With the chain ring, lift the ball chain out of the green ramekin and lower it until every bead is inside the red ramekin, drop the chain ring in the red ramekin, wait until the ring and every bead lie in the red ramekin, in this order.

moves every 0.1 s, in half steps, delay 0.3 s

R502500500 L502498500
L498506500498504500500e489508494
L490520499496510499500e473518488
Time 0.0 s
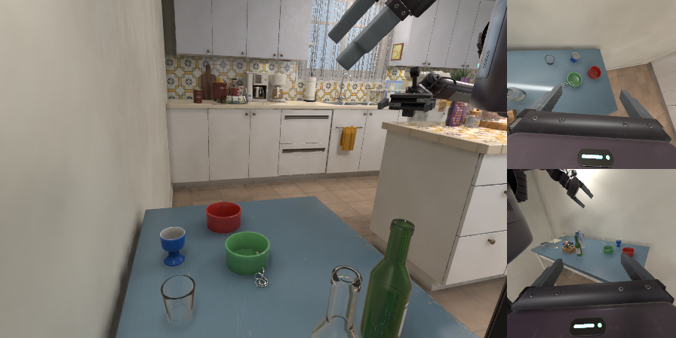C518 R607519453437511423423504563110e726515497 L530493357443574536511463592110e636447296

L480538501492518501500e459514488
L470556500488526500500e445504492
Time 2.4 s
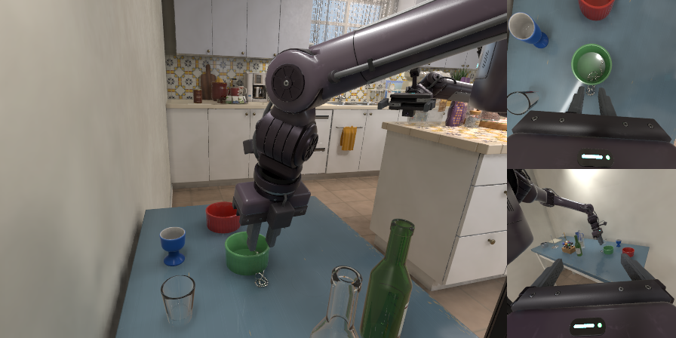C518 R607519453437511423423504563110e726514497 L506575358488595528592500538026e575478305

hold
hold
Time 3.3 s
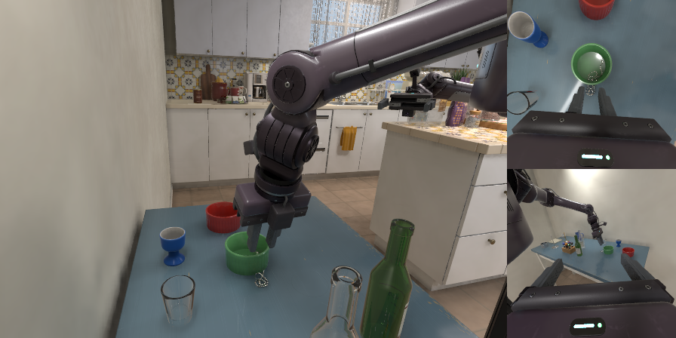C518 R607519453437511423423504563110e726514497 L506575358488595528592500539026e575478305

L502544502477500491500
L502550502473500488500
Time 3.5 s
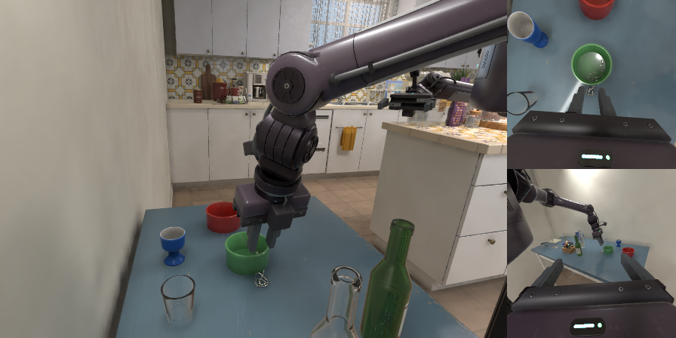C518 R607519453437511423423504563110e726514497 L506575358488595527592500539026e575478305

L504542501481500491500e468532540
L504526501490500497500e483514522
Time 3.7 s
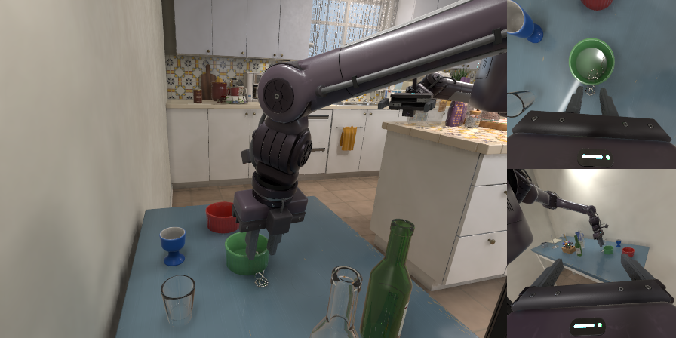C518 R607519453437511423423504563110e726514497 L506580358491598520592500539031e572482308

L502510498
L504502499498500500500
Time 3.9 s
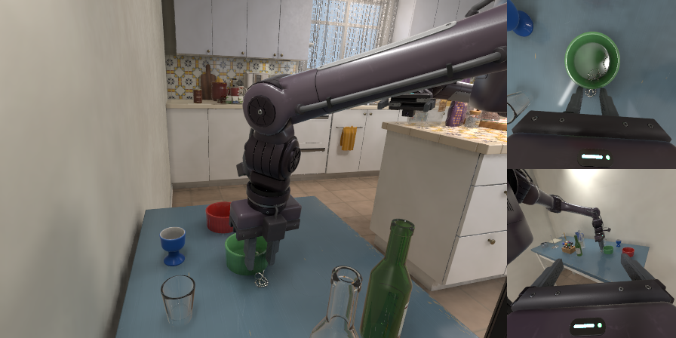C518 R607519453437511423423504563110e726515497 L506584358495599513592500539031e568489313

hold
hold
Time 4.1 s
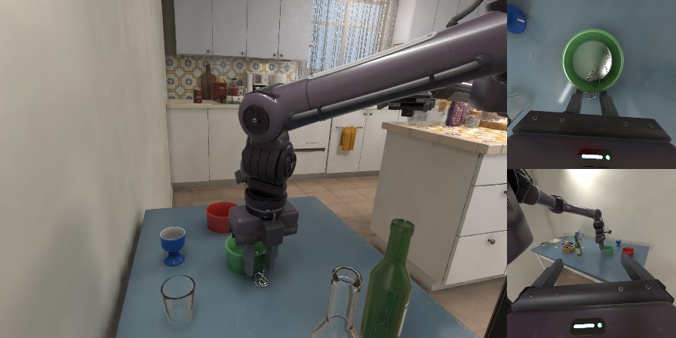C518 R607519453437511423423504563110e726515497 L506588358497600509592499539031e566490315

hold
L502502500
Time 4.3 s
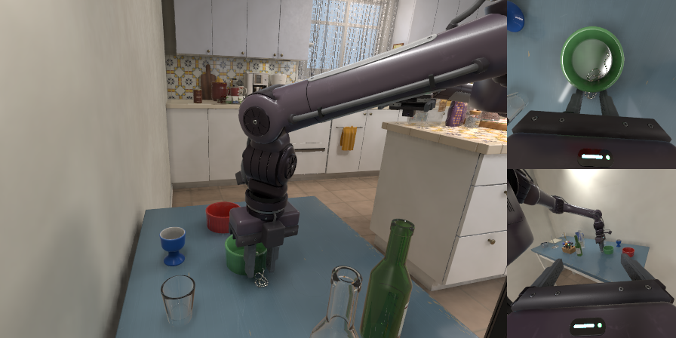C518 R607519453437511423423504563110e726515497 L507588358497600508592500539031e566490316

L502508500
L502510500
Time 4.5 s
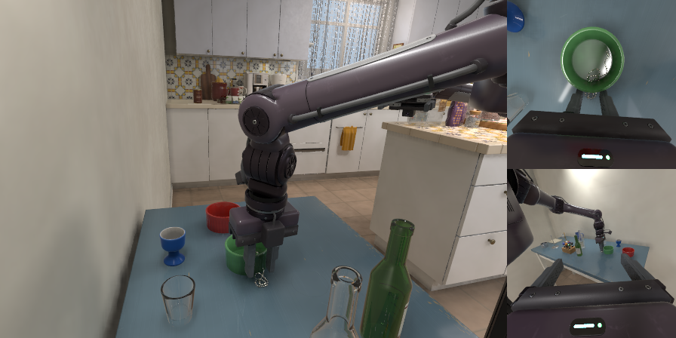C518 R607519453437511423423504563110e726515497 L506588358497600508592500539031e566491316

L502510500
L502510500
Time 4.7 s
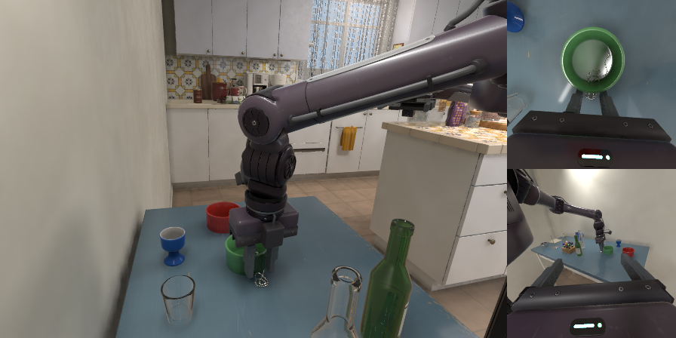C518 R607519453437511423423504563110e726515497 L506589358497600508592500539031e566491316

L502508500
L502508500
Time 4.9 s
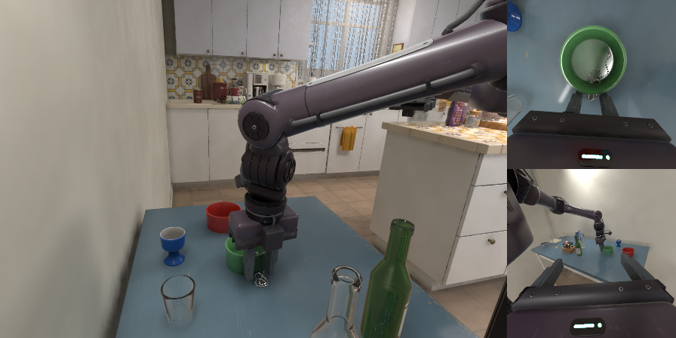C518 R607519453437511423423504563110e726515497 L506590358497600508592500539031e566491316

L502510500
L502498500
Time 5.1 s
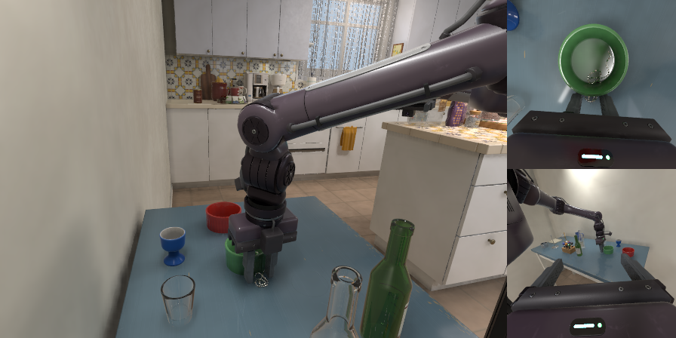C518 R607519453437511423423504563110e726515497 L506591358497600508592500539031e566492317

hold
hold
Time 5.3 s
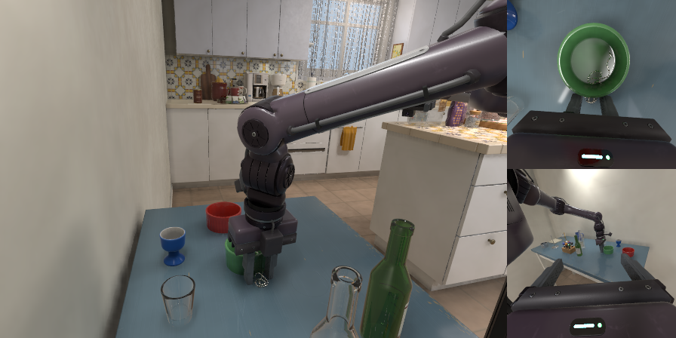C518 R607519453437511423423504563110e726515497 L506592358497600508592500539031e566492317

hold
hold
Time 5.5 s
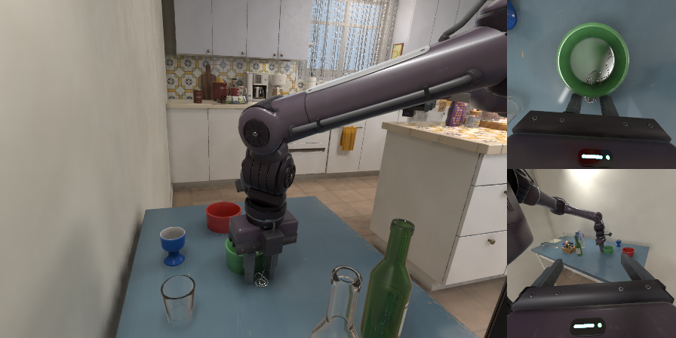C518 R607519453437511423423504563110e726515497 L506592358497600508592500539031e566492317

hold
L502498500500500500497
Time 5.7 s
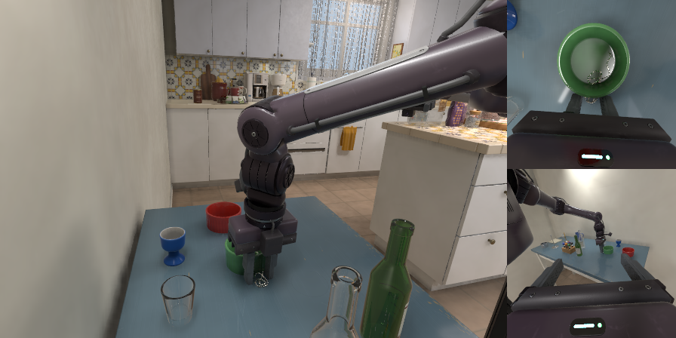C518 R607519453437511423423504563110e726515497 L506592358497600508592500539031e566492317

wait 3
L504498501500500502497
hold
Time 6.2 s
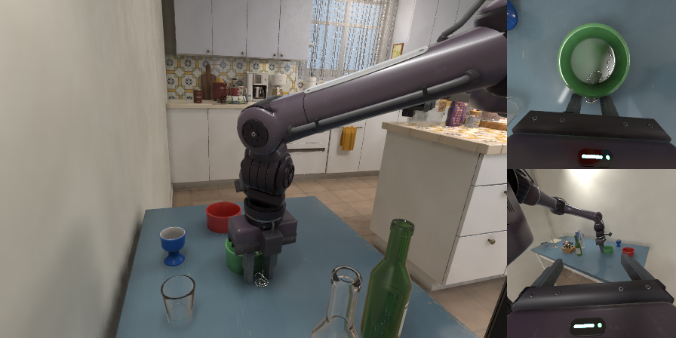C518 R607519453437511423423504563110e726515497 L506592358497600508592499539031e566492317

L502498498500500500497
hold
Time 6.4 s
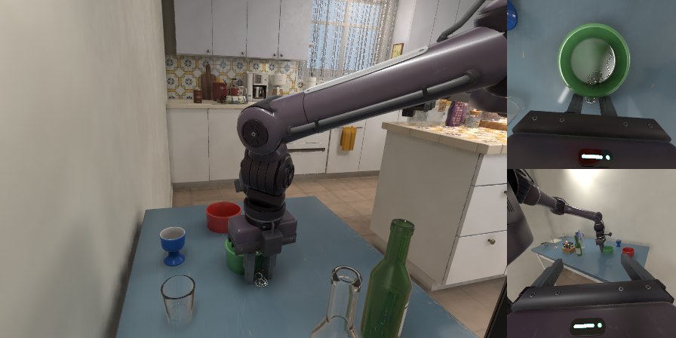C518 R607519453437511423423504563110e726515497 L506592358497600508592499539028e566492317

L502498502500500500497
hold
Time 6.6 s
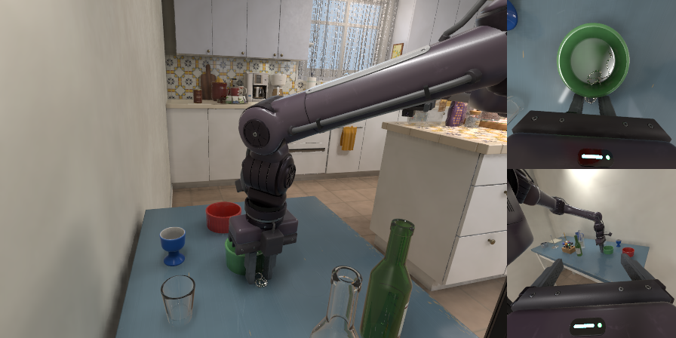C518 R607519453437511423423504563110e726515497 L506592358496600508592500539025e566492317

L502498500500500500497
hold
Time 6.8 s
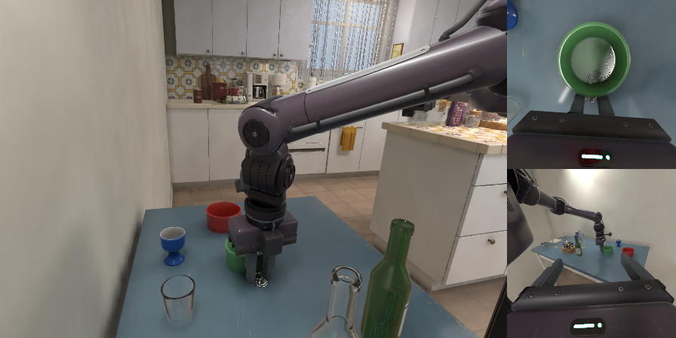C518 R607519453437511423423504563110e726515497 L506592358497600508592500539022e566492317

L504498501500500500497
hold
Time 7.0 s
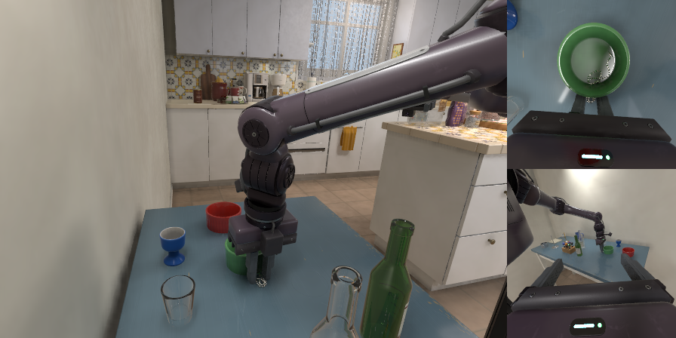C518 R607519453437511423423504563110e726515497 L506592358497600508592500539019e566492317

L502498500500500502497
hold
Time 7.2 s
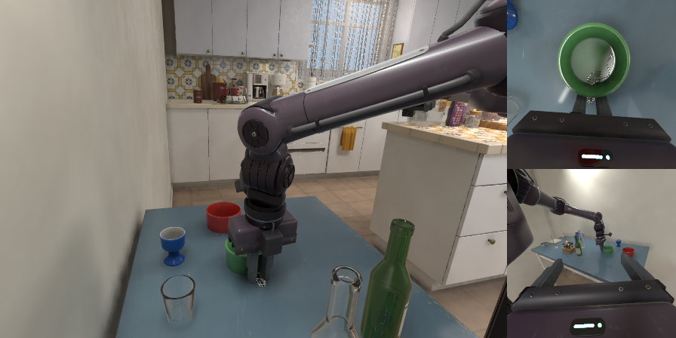C518 R607519453437511423423504563110e726515497 L506592358497600508592500539016e566492317

L502498500500500500500
L502492498
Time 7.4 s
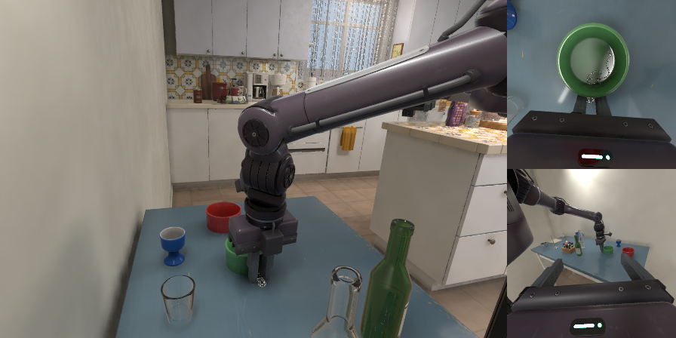C518 R607519453437511423423504563110e726515497 L506592358497600508592500539014e566492317

L505484497
L505478497
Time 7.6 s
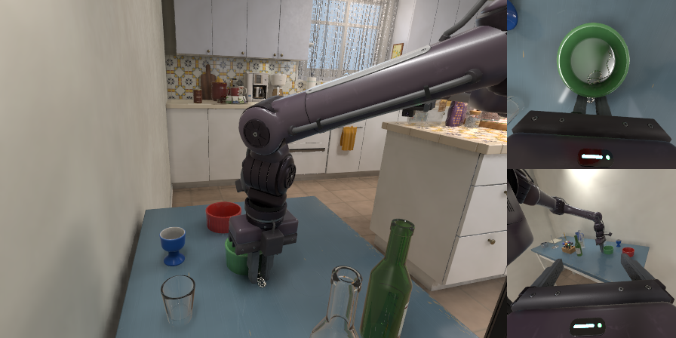C518 R607519453437511423423504563110e726515497 L506592358496600508592500539014e566492317

L505474497
L505480497
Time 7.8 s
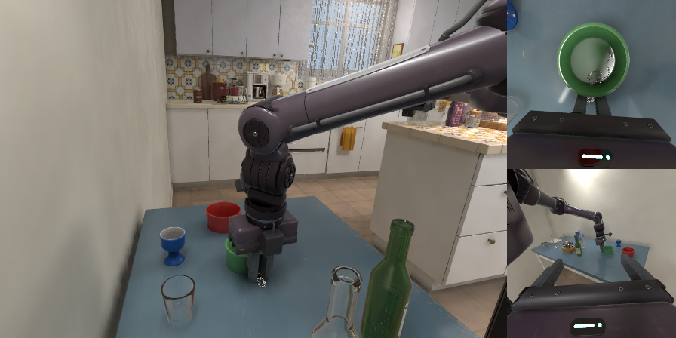C518 R607519453437511423423504563110e726515497 L506592358497600508592500539014e566492317

hold
hold
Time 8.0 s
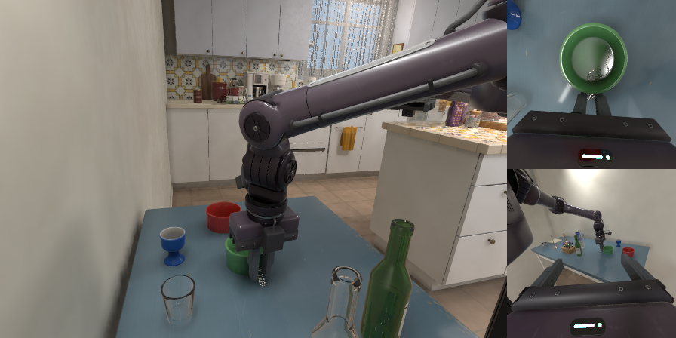C518 R607519453437511423423504563110e726515497 L506590358497600508592500539014e566491316

hold
hold
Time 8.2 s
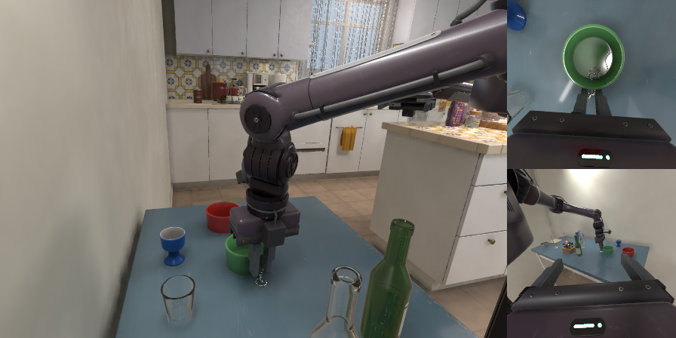C518 R607519453437511423423504563110e726515497 L507588357497600508592500539014e567490315

L502496500
hold
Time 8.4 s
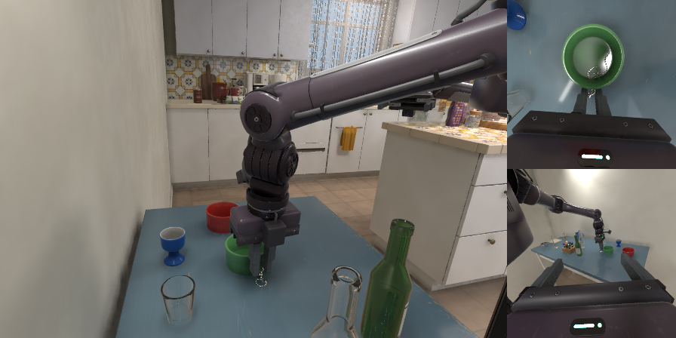C518 R607519453437511423423504563110e726515497 L507587357497600508592500539014e567490315

L502494500502498500500
L502486500504494503500
L502474502507490505500
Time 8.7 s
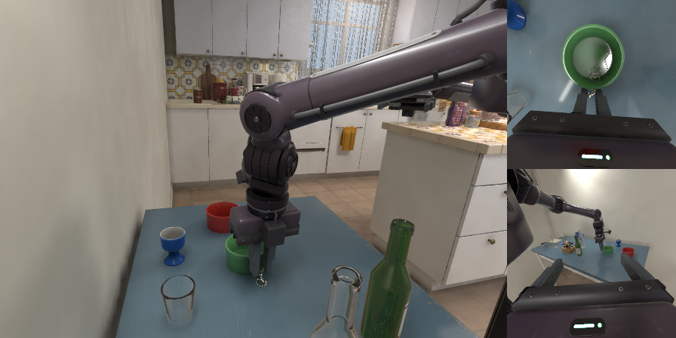C518 R607519453437511423423504563110e726515497 L507587357497600508592500539014e567490315

L501460504511484510500
L503450508515480510500
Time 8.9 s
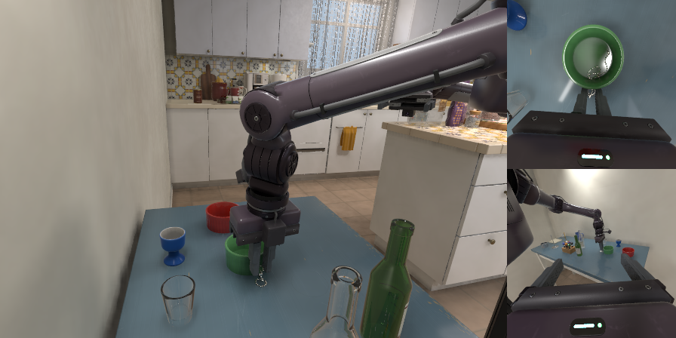C518 R607519453437511423423504563110e726515497 L507587357497600509592500539014e567489315

L506446513517478510500
L505446519518478513500
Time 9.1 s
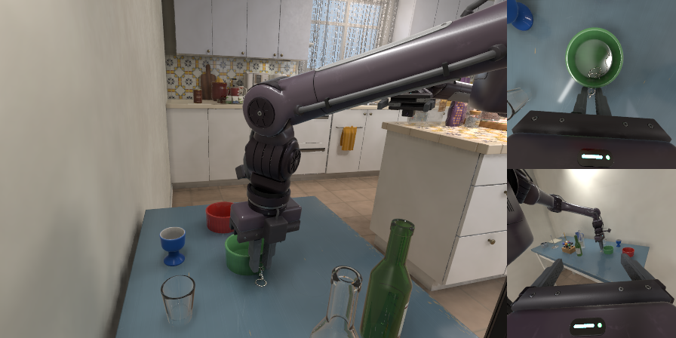C518 R607519453437511423423504563110e726515497 L506584357494599511590500543014e568487313

L507448523518478513500
L507450523517480510500
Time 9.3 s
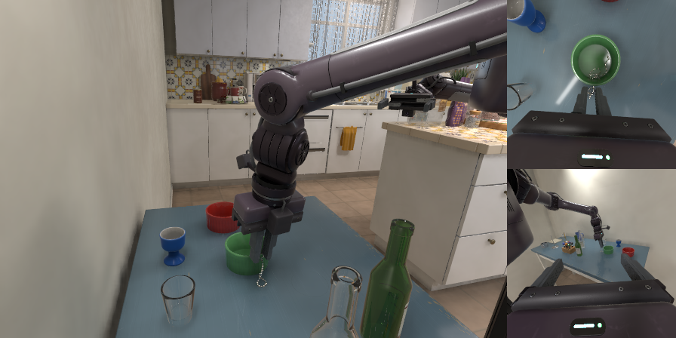C518 R607519453437511423423504563110e726515497 L506581358490599514588502548014e571483309

L506454517515482510500
L504460513513484508500
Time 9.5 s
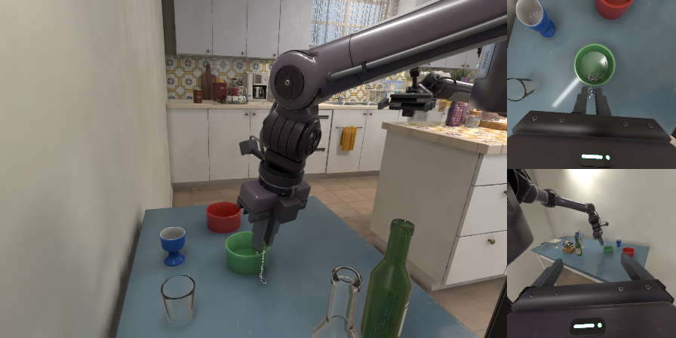C518 R607519453437511423423504563110e726515497 L507575359485597520583502555014e575478305

L503472506509488505500
L502484502505494505500
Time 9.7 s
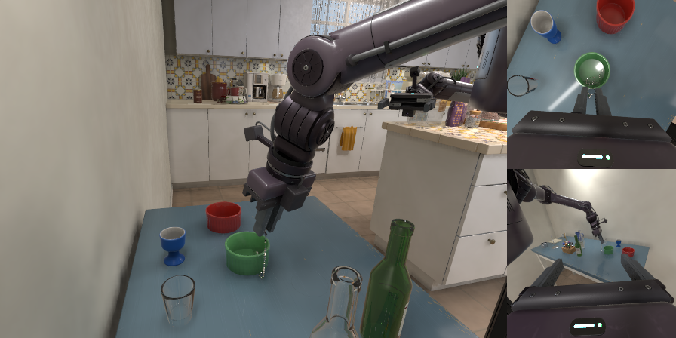C518 R607519453437511423423504563110e726515497 L508568362477594526577501564014e578473303

hold
hold
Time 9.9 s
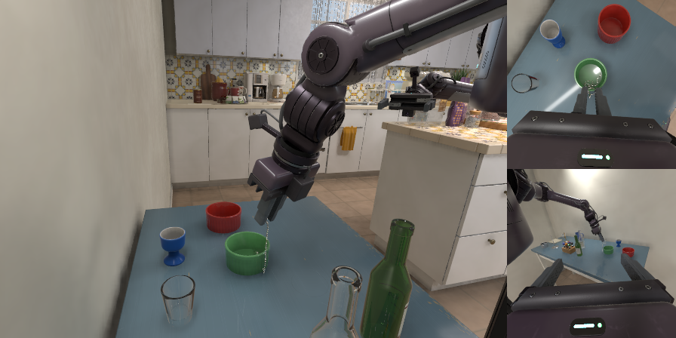C518 R607519453437511423423504563110e726515497 L508564364473592528574501568014e580469301

L502498500
hold
